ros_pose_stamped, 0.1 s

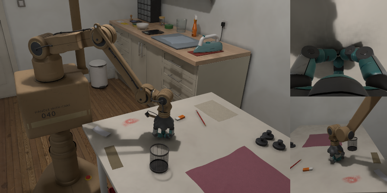R 519 446 808, 0 0 -100, 0 100 0, 10, tips 0 -16 109, 13 8 110, -13 8 110. Camera 1425 -128 1575, -79 41 -45, 46 89 0
pose: {position: {x: 0.5192, y: 0.4462, z: 0.8078}, orientation: {x: 0.000, y: 1.000, z: 0.002, w: 0.001}}
gripper: {position: 0.0099}
thumb: {thumb_x: 0.0000, thumb_y: -0.0158, thumb_z: 0.1086}
index: {index_x: 0.0131, index_y: 0.0075, index_z: 0.1102}
middle: {middle_x: -0.0130, middle_y: 0.0075, middle_z: 0.1102}

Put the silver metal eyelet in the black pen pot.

pose: {position: {x: 0.5198, y: 0.4468, z: 0.8098}, orientation: {x: 0.000, y: 1.000, z: 0.000, w: 0.000}}
gripper: {position: 0.0000}
thumb: {thumb_x: 0.0000, thumb_y: -0.0123, thumb_z: 0.1057}
index: {index_x: 0.0078, index_y: 0.0044, index_z: 0.1061}
middle: {middle_x: -0.0078, middle_y: 0.0044, middle_z: 0.1062}
